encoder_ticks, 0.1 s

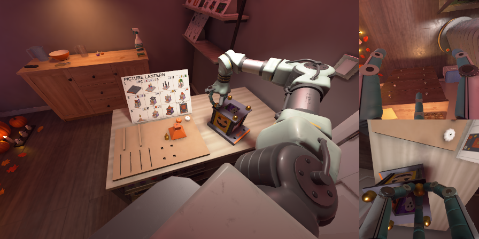R joints 113 84 -119 89 -119 101 -164, 387 -585 184, 0 -1 -100, 74 -67 0, 19, tips 0 -18 146, 16 9 146, -15 8 146. L joints 49 96 -38 116 -123 122 -109, 308 502 277, 0 0 -100, 0 -100 0, 142, tips 0 82 147, 71 -41 147, -71 -41 147. Torso joints 414. Base. Head -40 46. Camera 85 -52 651, 53 -45 -72, -65 -76 0
3329,3000,695,3063,695,3194,182,19,0,-18,146,16,9,146,-15,8,146,2605,3139,1618,3372,645,3433,808,142,0,82,147,71,-41,147,-71,-41,147,414,0,0,2048,1591,2569

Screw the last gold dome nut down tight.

3327,3000,698,3062,693,3198,246,5,0,-6,140,0,0,137,0,1,138,2605,3139,1618,3372,645,3433,808,142,0,82,147,71,-41,147,-71,-41,147,414,0,0,2048,1591,2569
